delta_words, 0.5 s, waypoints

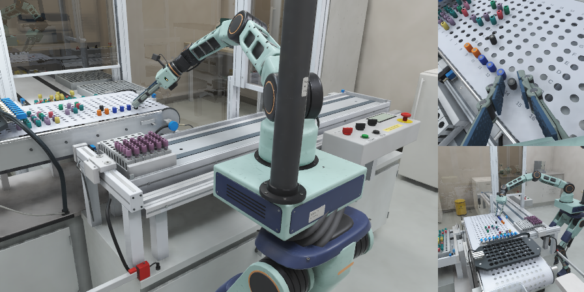R -311 378 1391, -76 65 -4, -7 -2 100, 26. Base. Camera 472, 1 37 93, 100 -2 0

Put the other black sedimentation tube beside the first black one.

R left 10 up 34 near 3 cw 1 B500500500
